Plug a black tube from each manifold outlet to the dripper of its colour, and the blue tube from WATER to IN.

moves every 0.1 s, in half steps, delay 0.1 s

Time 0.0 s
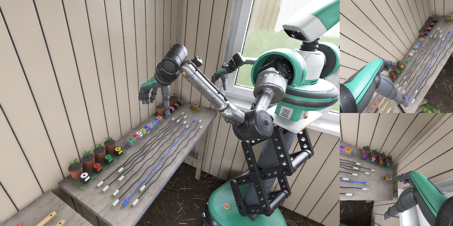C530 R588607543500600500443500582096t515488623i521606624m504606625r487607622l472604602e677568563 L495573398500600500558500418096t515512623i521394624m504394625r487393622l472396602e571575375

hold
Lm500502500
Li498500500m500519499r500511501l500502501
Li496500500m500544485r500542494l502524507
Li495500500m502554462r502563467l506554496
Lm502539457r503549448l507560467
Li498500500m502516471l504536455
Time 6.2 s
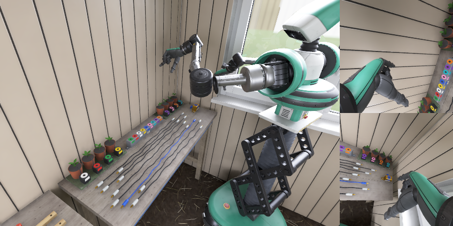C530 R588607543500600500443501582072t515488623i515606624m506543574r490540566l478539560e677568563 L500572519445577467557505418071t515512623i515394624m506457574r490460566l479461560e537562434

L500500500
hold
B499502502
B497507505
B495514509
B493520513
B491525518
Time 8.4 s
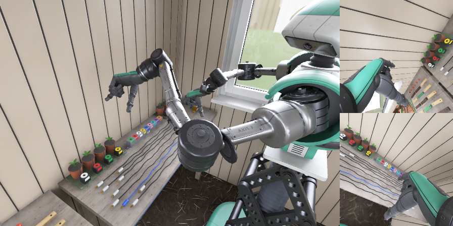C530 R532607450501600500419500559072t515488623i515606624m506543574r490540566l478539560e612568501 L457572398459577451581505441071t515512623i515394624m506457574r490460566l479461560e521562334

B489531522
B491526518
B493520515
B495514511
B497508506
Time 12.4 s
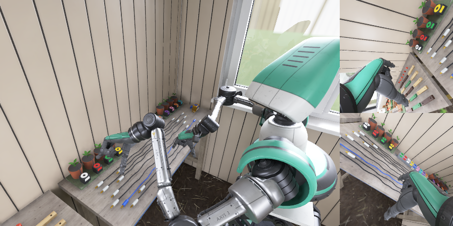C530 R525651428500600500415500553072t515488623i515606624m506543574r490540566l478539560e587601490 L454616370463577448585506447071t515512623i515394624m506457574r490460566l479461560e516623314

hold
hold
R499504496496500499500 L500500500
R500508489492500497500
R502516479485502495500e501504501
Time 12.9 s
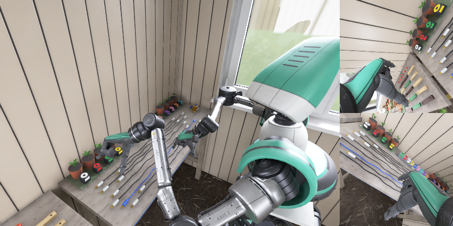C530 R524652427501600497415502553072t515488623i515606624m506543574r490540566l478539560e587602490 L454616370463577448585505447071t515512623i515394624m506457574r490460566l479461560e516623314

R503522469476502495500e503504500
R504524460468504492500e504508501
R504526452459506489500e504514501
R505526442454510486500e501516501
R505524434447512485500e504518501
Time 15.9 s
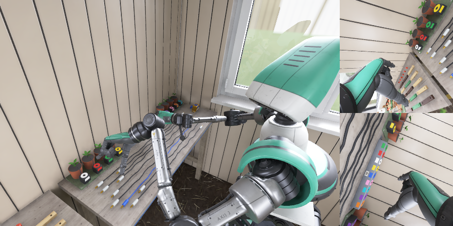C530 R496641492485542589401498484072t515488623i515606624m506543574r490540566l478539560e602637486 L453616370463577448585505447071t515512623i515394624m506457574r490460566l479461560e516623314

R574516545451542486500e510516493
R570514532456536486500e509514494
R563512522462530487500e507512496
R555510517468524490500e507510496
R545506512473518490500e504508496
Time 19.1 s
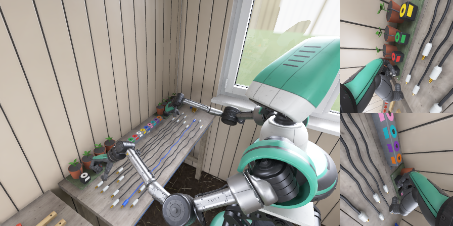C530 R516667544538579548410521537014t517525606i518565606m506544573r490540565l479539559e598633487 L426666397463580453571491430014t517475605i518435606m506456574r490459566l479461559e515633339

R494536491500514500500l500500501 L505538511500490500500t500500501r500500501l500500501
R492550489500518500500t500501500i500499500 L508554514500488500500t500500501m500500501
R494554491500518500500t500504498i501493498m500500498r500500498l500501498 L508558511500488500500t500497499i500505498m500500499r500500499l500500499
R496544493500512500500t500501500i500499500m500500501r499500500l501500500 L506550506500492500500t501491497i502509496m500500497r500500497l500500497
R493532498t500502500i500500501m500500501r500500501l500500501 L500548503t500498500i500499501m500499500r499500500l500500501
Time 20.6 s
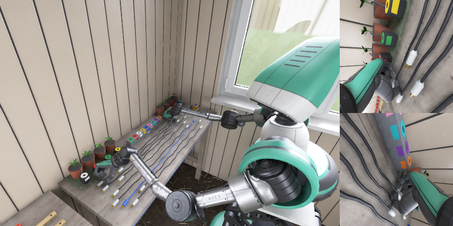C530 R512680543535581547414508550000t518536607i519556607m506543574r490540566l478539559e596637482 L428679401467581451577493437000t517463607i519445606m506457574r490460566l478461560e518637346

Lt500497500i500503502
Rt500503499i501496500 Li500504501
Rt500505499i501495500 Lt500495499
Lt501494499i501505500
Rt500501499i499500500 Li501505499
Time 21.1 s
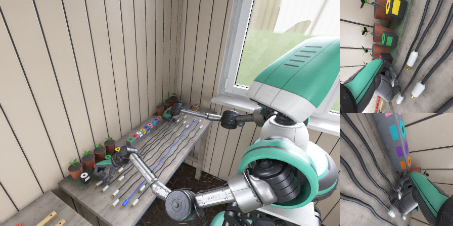C530 R512680543535581547414508550000t518538608i519554608m506543574r490540566l478539559e596637482 L428678401467581451577493437000t517462608i519446608m506457574r490460566l478461560e518637346

Rt501513492i502489493m500500499r500500499l501500499 Lt501493495i501506497m500500499l501500499
Rt504523483i505480485m500500497r500500497l501500497 Lt503481487i504516489m500500497r500500497l501500497
Rt505529475i506474477 Lt505472477i506524479
Rt504528477i506475479m500500497r500500497l501500497 Lt506470474i507526477m500500497r500500497l501500497
Rm500500497r500500497 Lt506471475m500500497r500500497l501500497
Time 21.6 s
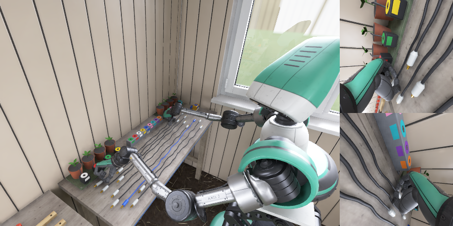C530 R512680543535581547414508550000t518540606i519553607m506543572r490540564l479539557e596637482 L428679401467581451577493437000t517460607i519447607m506457572r490460564l479461558e518637346

Rm500500497r500500497l500500498 Li507526478m500500497r500500497
Rm500500497r500500497l500500498 Lm500500497r500500497l500500498
Rm500500497r500500497l500500498 Lm500500497r500500497l500500498
Rm500500497l500501498 Lm500500497l500499498
Rm500500497r500501498l500501498 Lm500500497r500499498l500499498
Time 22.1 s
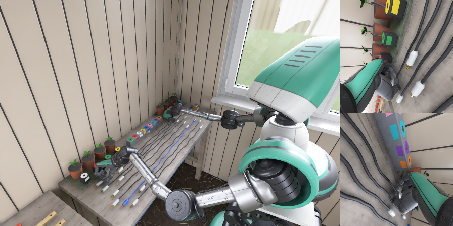C530 R513680543535581547414508550000t518541606i519554607m507544566r490540559l479539553e596637482 L428679401468581451577492437000t518460607i519446607m507457567r490460559l479461553e518637346

Lm500500497
R501508501m500501498l500501499 L500508497m500499498r500499499l500499499
R501504501r499501499 L500504497r500499499l500499499
R501494501m500501499l500501499 L500496497m500499499
R501484501r500501499 L500484497r499499499l500499499
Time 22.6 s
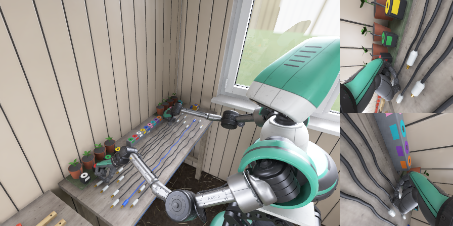C530 R513680543535581547414508550000t518541606i519554607m507544563r490541557l478541551e596637482 L428679401468581450577492437000t518460607i519446607m507456563r490459557l478459552e518637346

R501468501t504526478i506475479r500501499 L500468500r499499499
R500456500t503523482i505477483m500501499r500501499l500501499 L500456500t505475479i506524482e490482496
R503454500t502519486i504481487m500501498r500501498 L500454500t504478483i505521485m500499498r500499498l500499499
R500460500t502515489i503484490m500501498l500501499 L500460500t503482487i504517489l500499498
R501474501t502514490i503485491m500500499r500501499 L501474499t502485490i503514492r500499499l500500499
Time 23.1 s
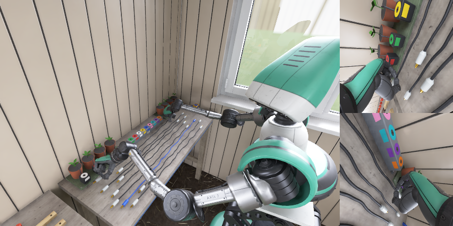C530 R512672543536581547414509550000t518541607i519554608m507546562r490543555l478542550e596635484 L428671401468580450577492437000t518460607i519447608m507455562r490458556l478458550e516634344

Rm500499501 L500486500i503514491m500500501r500499500
Rr499501501l501499501 Ll501501501
R501500499
Rr500500501 Lr500500501
hold
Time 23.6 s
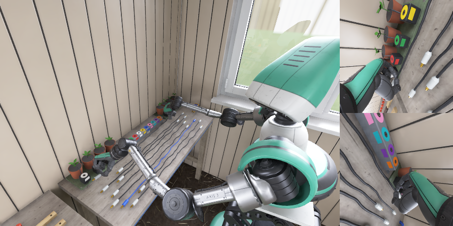C530 R513669543536581547414509550000t518540607i519553608m507545562r490544555l478542550e596634484 L428667401468580450577491437000t517460608i519447608m507454562r490457555l478458550e515633344

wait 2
Rm500500501
R502494493497500503500 L503498500503498500500
R502484479493502507500 L504494501511492500500
R506472461488506514500 L504490504521488499500
R508460442484510518500 L507486507528484498500
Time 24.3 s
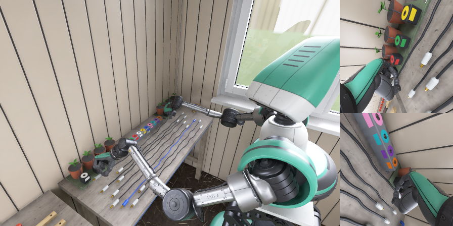C530 R513667540534583544414508551000t518540607i519553608m507545563r490543556l478542551e598636485 L428667401470583453579494439000t517460608i519447608m507454562r490457556l478458550e516634344

R508454434480512522500t502517489i504484489e518516502 L508484509533480499500
R505454431477512522500t502519486i504482487 L510484507533478499500
R500460434477510522500t503522484i505480485 L508484509533480499500
R491466436477510522500t504524481i506477482 L510484510533480499500
R483474442478512521500t504527478i506476479 L508486509533480499500
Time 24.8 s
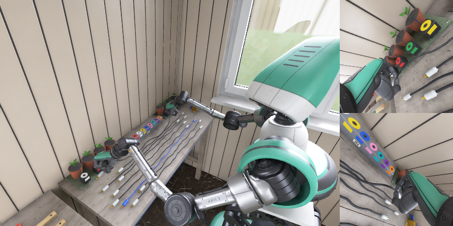C530 R513657525521594528418501557000t518540607i519553608m507545563r490543556l478542551e601639484 L430664404477593471588507452000t517460608i519447608m507454562r490457556l478458550e517636342

R477478444480512522500t503524482i505478483m500500499r500500499 L508486509533480499500
R471484447478512524500t502520486i504481487m500501498r499501498l500501499 L508484509533480499500
R468486450478512524500t502516490i503485490 L510484510534480498500
R465490453477512522500t502515490 L510484510535480499500
R464492454478510524500m500500501r500500501l500499501e485506479 L510486510533480499500
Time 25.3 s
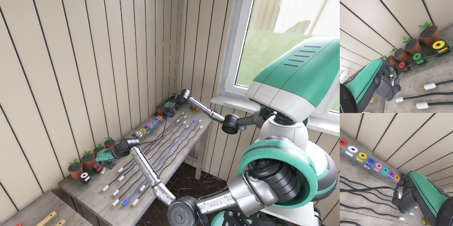C530 R505652509501600507426496567000t518540607i519553608m507546561r489544554l478543550e597643477 L433660407481598499595518475000t517460608i519447608m507454562r490457556l478458550e521641340

R460496455478510524500m500499501e493502490 L508486509533480499500
R458496457478512524500m500499501e493498496 L508486509533480499500
R456498457478512524500e494496500 L510486510533480499500
R456498457478510524500e494498497 L510486510533480499500
R457498458478510524500l501500500e497498500 L510486510534480498500
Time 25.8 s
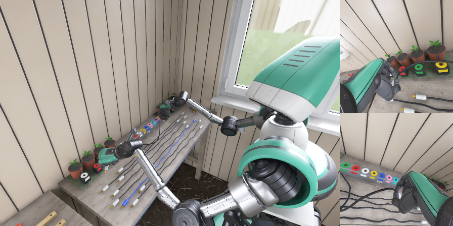C530 R495651498483598491433495574000t518540607i519553608m507545562r490544556l477542551e596643475 L435657410480596521598521496000t517460608i519447608m507454562r490457556l478458550e524645340

R456498457478510524500e499496504 L510484510535478499500
R456498457478512524500e497496500 L510486510533478499500
R456498457478512524500e496498499 L507488510533480499500
R456500457478512524500e496496501 L507488510533480499500e520518506
R455502460478510524500e496496501 L507492510533480499500
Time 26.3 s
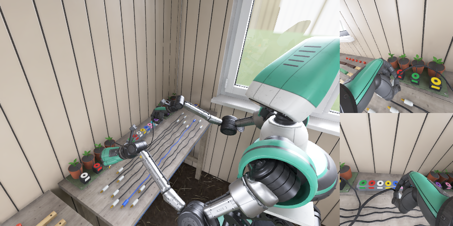C530 R483651487462589476442497581000t518540607i519553608m507545562r490544556l478542551e594642475 L437653414475586544596518520000t517460608i519447608m507454562r490457556l478458550e529650342

R454502461478510524500e492496494 L504490513534480501500
R453506462478510524500e489494494 L501494516533480499500
R450512468478512524500e487490496 L495500518534480498500
R444518479478512524500t502517489i503484489e483494486 L488508522533480499500
R446524488481510521500t503520486i504482487e479500476 L480518522531482501500
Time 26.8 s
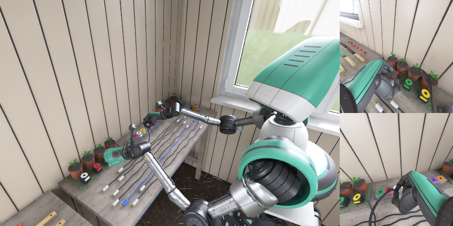C530 R469652477442574465450502587000t518540607i519553608m507545562r490544556l478542551e592640475 L437651418466571562591508540000t517460608i519447608m507454562r490457556l478458550e534655346

R456524495486508517500t503522483i505480484 L476522524525484500500e508504526
R472516499491506511500t504525481i506477482 L480518517517488500500e500496514
R487506501t504527478i506476479 L491508508
R499500499t503524482i505478483
Rt503520486i505481487m500501499r500500498l500501499 L501500499500500500500
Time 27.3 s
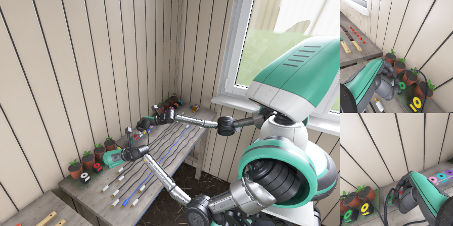C530 R459656475431562462455505589000t518540607i519553608m507545562r490544556l478542551e588640470 L432654423458558570586499552000t517460608i519447608m507454562r490457556l478458550e536655351

Rt502516490i503485490
Rr500500499
R500488500t502516490m500500501r500500501l501500501 L496498510501500499500
R500464500500500503500l501499501 L485498525504500499500e479484507
R494446497500500506500m500499501 L477500539506500500500e470476512
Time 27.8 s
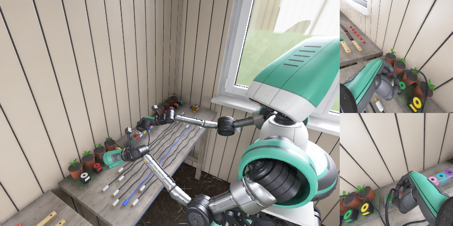C530 R460656475431562462455505589000t518540607i519553609m507546561r490544555l478543550e588640470 L432655423459558570586499552000t517460608i519447608m507454562r490457556l478458550e536655352

R485442493500500506500 L472502543507500502500t502483488i503515490e471472519
R469456482 L480500536t503480485i504518487m500501501e481478518
R457478475 L491498517503500500500t504477483i505520485e489488508
R457510472 L500500503t504478483
R469532480t502517488i503484489 Lt503482487i504516489m500499499r500499499
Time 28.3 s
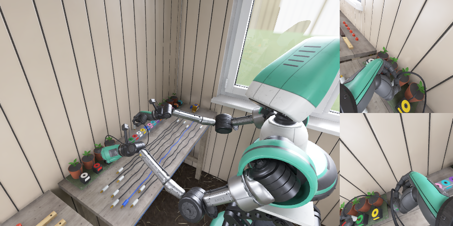C530 R453645471430560462455504589000t518540607i519553609m507545562r490544555l478542550e580633466 L427655432459555573586497551000t517460607i519447608m507455563r490457556l478458550e530650355

R486548488t503520486i504482486 Lt502484489i503514491
R499552496
R501544499t502516490i503485490 L499502501
R499528501 L496508501m500501501r499500500e494496494
R496518501 L494512500e493494493
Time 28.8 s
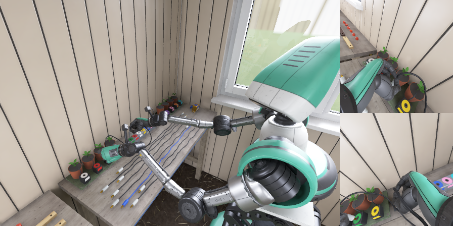C530 R450656469429560462455504589000t518540607i519553609m507545562r490544555l478542550e580635462 L427655432459555573586497551000t517460607i519447608m507454562r490456555l478458550e530650355

R497512500e497494503 L496512499
R499512499e500494506 L500512500
R501512501e501496507 L500514500
R501516501e501498504 L501516499
R500520503t503519487i504483488 L501520499t503481487i504517489
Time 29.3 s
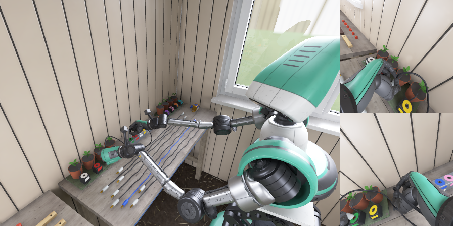C530 R449659469429559462455503589000t518539607i519553609m507545562r490544555l478542550e579633463 L426658432458555573586497551000t517460607i519447608m507455563r489456555l478458550e529649354

R500522503t503521484i504481485 L500522500t503479484i504519486
Rt503524482i505478483 Lt504476482i505521484
R499522504t504526479i506477480 Lt505474479i506523481
Rt504528477i506475478 Lt505472476i506525479
R500522506t505529476i507474477 Lt505471475i506526478
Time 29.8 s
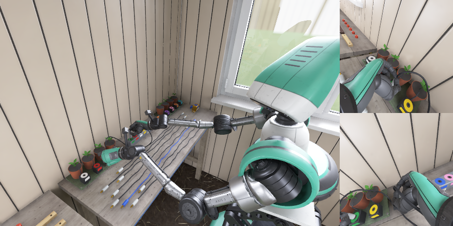C530 R449659469429559462455503589000t518540607i519553608m507545562r490544555l478542550e579633463 L426659432458554573586497551000t518460607i519447607m507455563r489456555l478458550e530650354

R500512506 L496516501
R500494506 L494522503
R499486504497502500500 L494530503
R496484501497500506500 L493536501
R494496500498500507500t504526479i506476480 L496540499i506526478
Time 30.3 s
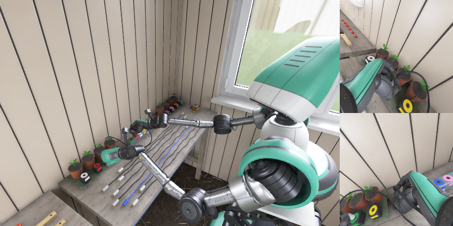C530 R449657470429559462455504589000t518540607i519553608m507545562r490544555l478542550e579633464 L426659433458554573586497551000t518460607i519447607m507455563r489456555l478458550e530650355

R494508500t503522483i505479484m500501498r500501498l500501499 L496544499
R494516500t503519487i504482487 L496550499
R493520501t502515490i503485490r500500499 L494552497
R493524501m500500501 L494552497i506526479
R493524501r500500501l500499501 Lt505472477
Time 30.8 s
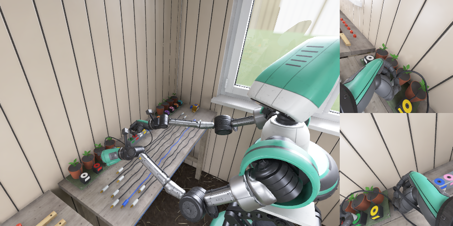C530 R450658469427556462455503589000t518540607i519553609m507546561r490544554l478543549e580634463 L425660434458552574586498551000t518460606i520447606m507455563r489456555l478458550e530649356

R494522503t502517488i503484489 L496552496
R493522504t503520486i504482486m500499501
Rt503523483i504479484r500499500l501500501
Rt504525481i505477482
Rt504527478i506475479 Li506525480
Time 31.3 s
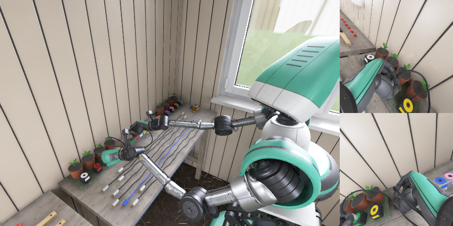C530 R449659469426556461455502589000t518540607i519553608m507545562r490543555l478542551e580634462 L426661433458553574586498551000t518460606i520447606m507455563r489456555l478458550e530649356

R494512506t505529475i507474476
R494494506500500497500
R493484504497500500500
R493484501493500504500t505527477i507474478
R494500500493500504500t504524481i506477482m500501499r499501499l500500499
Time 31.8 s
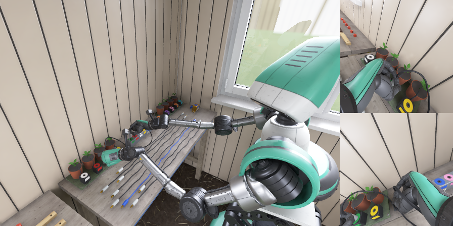C530 R449656469426555461455503589000t518540607i519553608m507545562r490543555l478542551e580634463 L426661433458553574586498551000t518460605i520447606m507455563r489456555l478458550e530650355

R494512500t503521485i505480486m500501498r499501498l500501498
R493518501t502517489i503484489
R493524501499500499500t502516490i503485490r500501500l501500500
R493526501m500500501r500500501
R493524501l500499501
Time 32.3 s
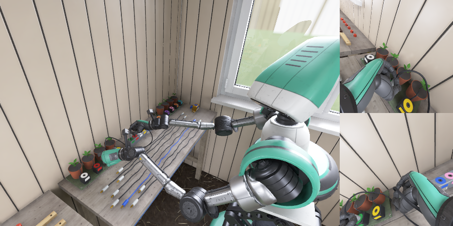C530 R450658469425553459455505589000t518540608i519553609m507546560r490544554l478542549e580636463 L426661433458553574586498551000t518460605i520447606m507455563r489456555l478458550e530650355

R493520501m500499502
Rt502517488i503484488r500500501
Rt503520486i504481486l501500501
Rt503523483i504479483
Rt504525480i506477481
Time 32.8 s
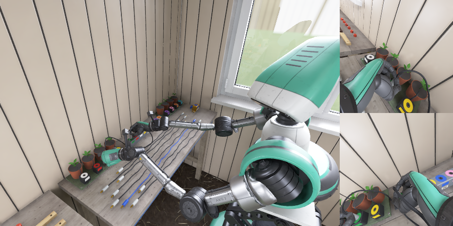C530 R449660469425552459455505589000t518540607i519553608m507545563r490544556l478542550e580636462 L426661433458553574586498551000t518460605i520447606m507455563r489456555l478458550e530649356

R493518504t505528476i507474477
R490524504t505529475i507473476
R489530503e494492500
R489534503e493490501
R489538505i507473476e494492500
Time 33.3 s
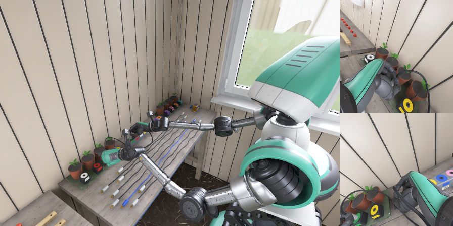C530 R449661469425552459455504589000t518540607i519553608m507545563r490544556l478542551e579634462 L426661433458553574586498551000t518460606i520447606m507455563r489456555l478458550e530649356

R491544506e494494497
R491544506e494494497
R491544506e496494496
R491546506
Rt505528477i507473478
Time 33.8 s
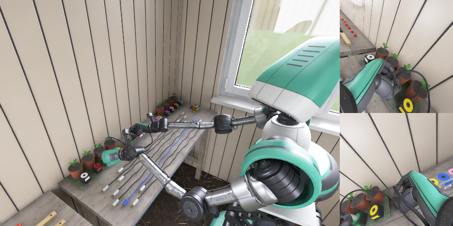C530 R448662469424551459454504589000t518541606i519554607m507545563r490544556l478542551e579632463 L426661433458553574586498551000t518460606i520447606m507455563r489456555l478458550e530649356

hold
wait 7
R494542506 L490542498
R494530506t504524482i506476483m500500501r500499501l500500501 L490532498t504475481i505522484m500500501r500501501l500500501
R494518506t501510493i502490493m500499505r500499502l501499504 L490518498t501489493i502509494m500501505r501502503l501502503
R494508506t499494500i499506500m500501507r500496506l501498506 L490508498t500505500i499493500m500499507r501504506l501502505
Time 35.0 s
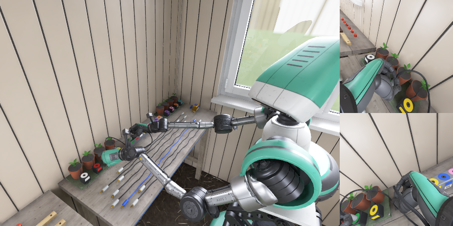C530 R448662469425552459455504589000t518540606i519553607m507545563r490543557l478542552e579632463 L426661433458554573586497551000t518461606i519447606m507455563r490457556l478458551e530649356

R496500504t499489502i498512501m500499509r500498505l501498506 L494502497t499510501i498487502m500501509r500502509l501502507
R511494509t499487503i498513502m500499507 L503496483t500511502i498486503
R529490513t499493502i499504501r500500502l500499503 L515492472t499506502i499495502l500500504
R553482521501498499500t499494500i499504500r500500502l500500502 L525490462492506500500t499505500i499496500m500500502
R570472521504498496500t499495499i499505500r500500502e561524560 L530494460482512498500t499505500i499495500e500506448
